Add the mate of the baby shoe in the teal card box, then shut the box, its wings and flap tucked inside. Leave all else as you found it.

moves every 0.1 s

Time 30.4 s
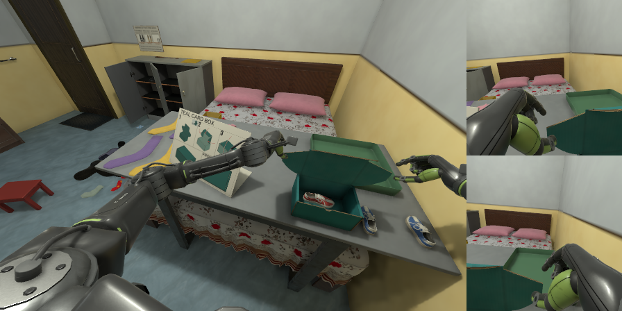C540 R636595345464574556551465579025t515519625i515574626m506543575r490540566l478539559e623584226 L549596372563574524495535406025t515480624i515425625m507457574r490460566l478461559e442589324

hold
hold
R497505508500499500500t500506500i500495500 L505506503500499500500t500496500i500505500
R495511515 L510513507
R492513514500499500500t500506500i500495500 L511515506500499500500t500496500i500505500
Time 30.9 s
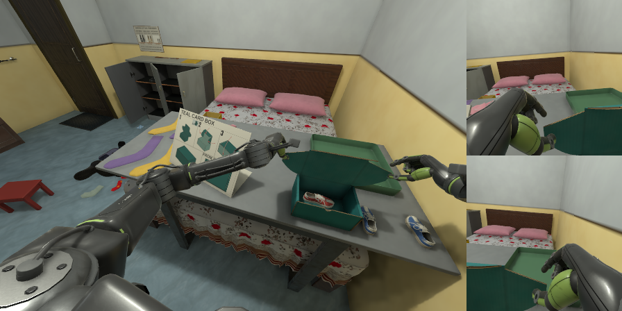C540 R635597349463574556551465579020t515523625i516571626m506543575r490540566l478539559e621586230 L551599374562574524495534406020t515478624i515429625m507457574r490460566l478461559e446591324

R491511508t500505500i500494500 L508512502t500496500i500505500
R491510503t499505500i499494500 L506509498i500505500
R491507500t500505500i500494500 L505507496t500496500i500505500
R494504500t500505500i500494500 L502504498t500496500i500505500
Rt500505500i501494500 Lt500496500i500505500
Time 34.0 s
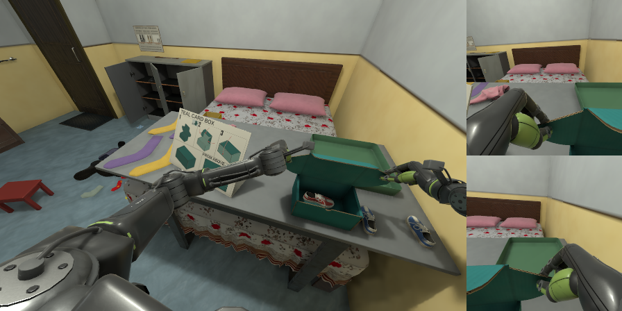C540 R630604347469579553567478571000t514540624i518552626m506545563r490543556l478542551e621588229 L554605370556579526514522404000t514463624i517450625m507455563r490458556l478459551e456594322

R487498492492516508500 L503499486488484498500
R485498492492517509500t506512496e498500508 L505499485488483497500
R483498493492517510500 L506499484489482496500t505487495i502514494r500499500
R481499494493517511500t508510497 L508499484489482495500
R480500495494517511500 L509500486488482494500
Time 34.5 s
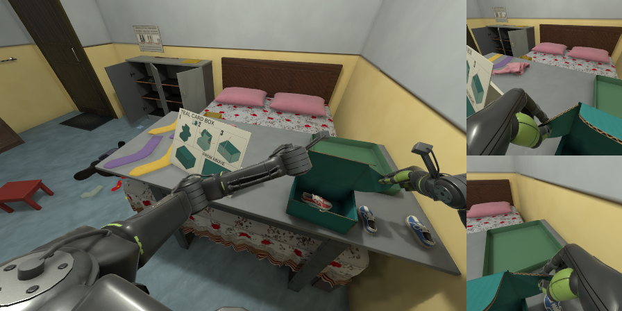C540 R625603342472582551588501547000t512542623i518553626m506545563r490543556l478542551e619588233 L556605363552581526546499411000t515461624i516448626m507455563r490457556l478458551e471595318

R482500495495518512500 L509500487489482493500e529497491
R482500496497518512500t509510496 L509500487490482492500e526497490
R482501497498518512500 L509500487491482491500e522494493
R482501498499517512500 L510500488492483490500e517490497
R481502499500516512500 L510501490493484490500e514488500
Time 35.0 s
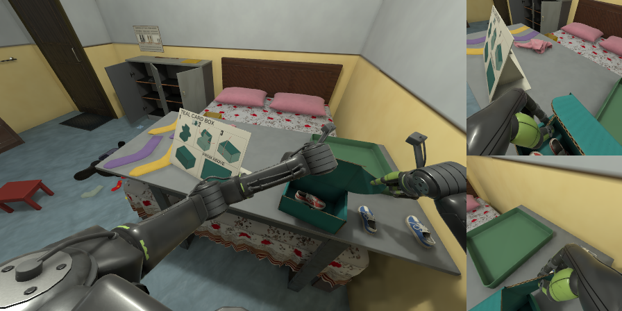C540 R618603340473579555596521517000t512543623i519553626m506545563r490543556l478542551e615592239 L561605357554579529569478431000t517463624i516448626m507455563r490457556l478458551e483592314

R481502501501515512500 L511501490494485489500t499485495i503515494e513490499
R482502502502514511500 L511501491496486489500e512491499
R484501502502513510500 L511501492497488490500e511492498
R485501503503511509500 L511500492497489491500t494485495i502520493e510492498
R487500503503507506500 L509500493498493493500e508494499
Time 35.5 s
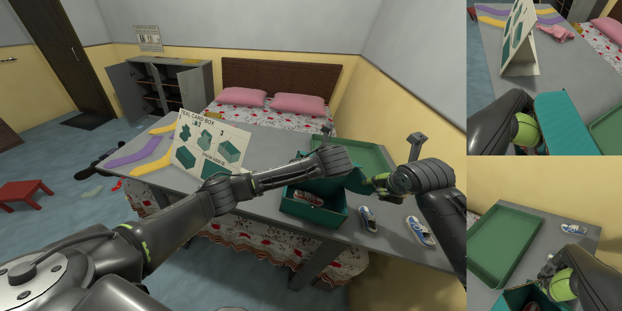C540 R611604340475572565592539491000t512543623i519553626m506545563r490543556l478542551e610596244 L566606354557572540580461455000t521464625i517444627m507455563r490457556l478458551e489588314

R492500501501503503500 L505500495499498496500
hold
hold
L500500499
R494498501501502501500 L498500499t496483494
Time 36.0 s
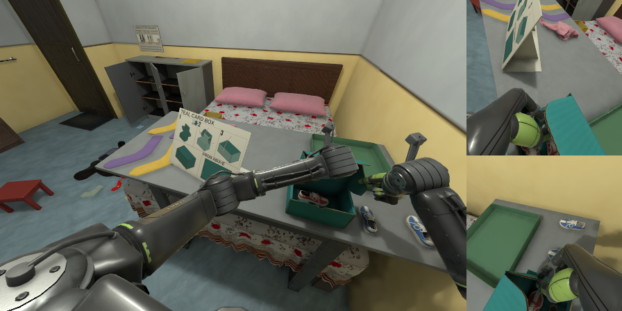C540 R610605341476570567589543487000t514539624i518553626m506545563r490543556l478542551e609596245 L568606353558570542581457459000t518465625i516446626m507455563r490457556l478458551e490587314

R490499501501507502500 L495501498500502499500e493500504
R487499501501510502500 L491501498e489499507
R486499501501512502500 L490501498500503500500e488499507
R486500501500511502500 L490501497e489501506
R487500501500507502500 L491501497500502500500
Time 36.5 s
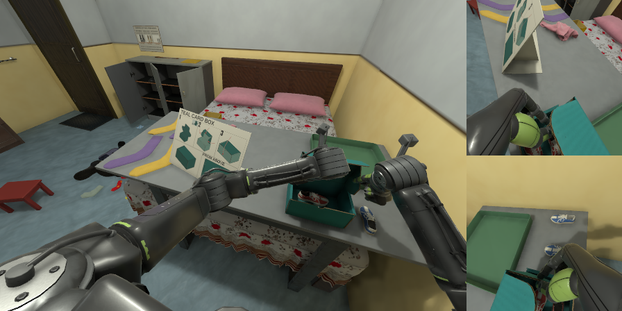C540 R606605341487568572585545473000t515539624i518553626m506545563r490543556l478542551e604599249 L564607352559570540580458457000t516465625i516447626m507455563r490457556l478458551e484587317

R490500500 L494501498
L497500498
hold
hold
hold
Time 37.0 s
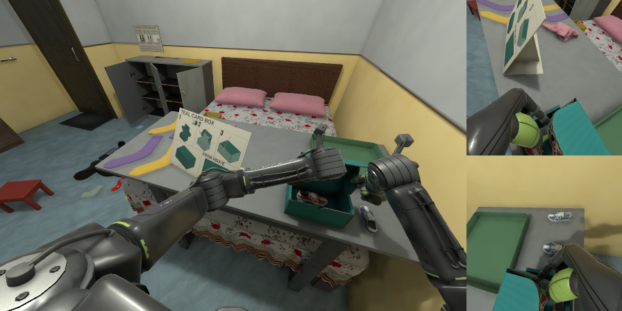C540 R604605341489568572583546469000t515539624i518553626m506545563r490543556l478542551e603599250 L562607352559570540580458456000t515464625i516447626m507455563r490457556l478458551e483587317

R493499500501499500500 L495501498501500499500
R490500500502498500500 L491502496502500499500
R492502498505495498500 L491503494505502499500
R496504495507493496500 L494505493508504499500
R497509490509492494500 L495510491511504499500
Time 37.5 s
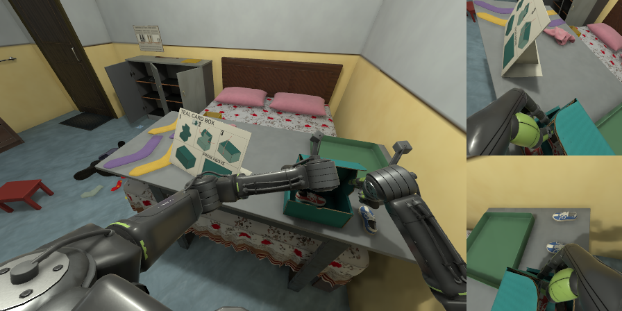C540 R602607340488563577587544478000t515539624i518553626m506545563r490543556l478542551e604602246 L559608350561565545578462450000t515464625i516447626m507455563r490457556l478458551e479591317

R497512487511491493500 L494514488514503499500
R496515486512490490500e509510461 L493518488516502500500t497484494
R496516487511491487500e508507461 L493519489517500501500e493521488
R497516489511492486500 L493519490517499501500e495525483
R498516491511492487500 L493520492516499500500e495524483
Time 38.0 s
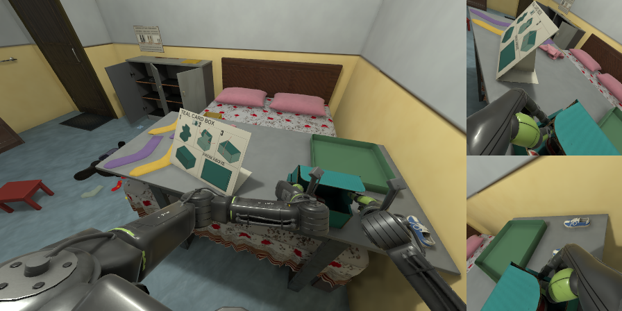C540 R602615334489548587597525498000t516539624i518553626m506545563r490543556l478542551e608607226 L556617346560550563578479441000t514463624i517448626m507455563r490457556l478458551e474601313

R499515492510493488500 L493518494514499499500e494522484
R499512493509495490500 L494515495511499499500e494519485
R498507496505497495500 L496509497507500499500e497511490
hold
hold
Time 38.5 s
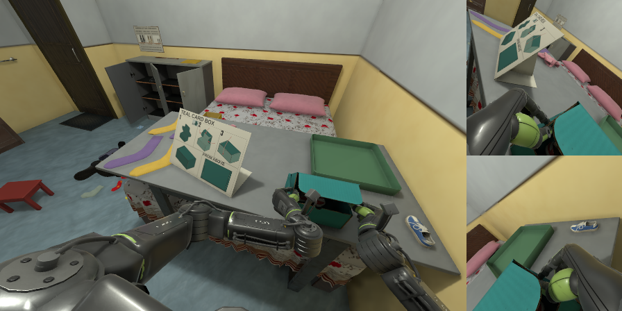C540 R603620332489540591599513506000t516538624i518553626m506545563r490543556l478542551e608609217 L554622345560540570579486440000t514463624i517448626m507455563r490457556l478458551e472608307

R498499500500499500500
hold
hold
R499499500500499501500t505511496i501488495
R499498499500498501500t502504499i500496499 Lt500486495i503515494
R498498498500497501500t500499500i500501500
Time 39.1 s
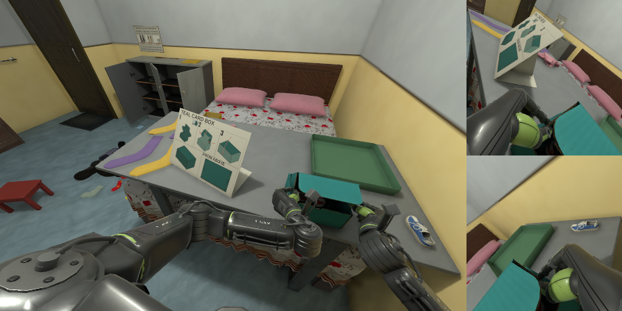C540 R603620332488540591599514507000t517538624i519553626m506545563r490543556l478542551e608609216 L554622344560540570579486440000t514463624i517448626m507455563r490457556l478458551e472608307

R498498498500497501500t500497500i500503500
R498499497500498501500t500495500i500504500
R498498496t499483500i498518499m500499505r500500503l501498503
R496494490t499484500i498524498m500498507r500499503l500499503
R497490484499501498500i497522496m500498507r500498507l500499504
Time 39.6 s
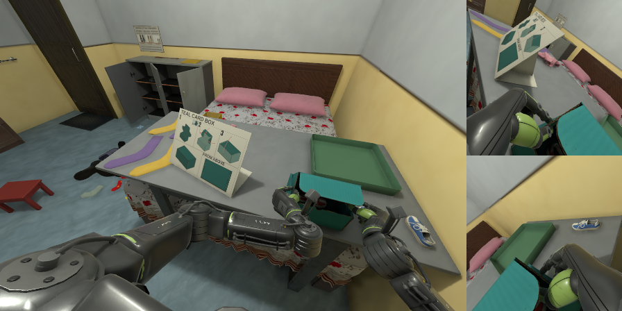C540 R602618330484539591598515510018t516524625i517570626m506544567r490542558l478541553e610608213 L554622344560540569579486440000t516462624i522449626m507455563r490457556l478458551e472608307

R506486482498495496500t499495500i498507499m500500506r500499504l500499502 Lt500485494i498514494
R517483484496487495500i498497501m500500505l501498504
R525483491494480495500r500500502
R528483500493477495500i500496501l501499503
R524484516493476495500r500500502
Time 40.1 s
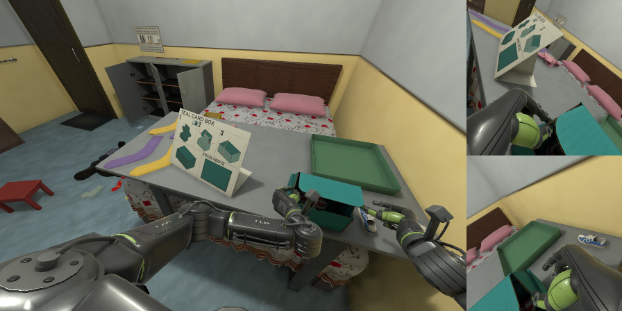C540 R609612324469548582595509530026t515519625i515576625m506543574r490541563l479539558e622588204 L554622345560540569579486440000t515462624i520448626m507455563r490457556l478458551e472608307

R517484530494477495500r500500502l500500502 L498500500t501486495
R513485538495479495500
R510487541495480495500
R507488543495480495500r500499501
R503489543495480495500
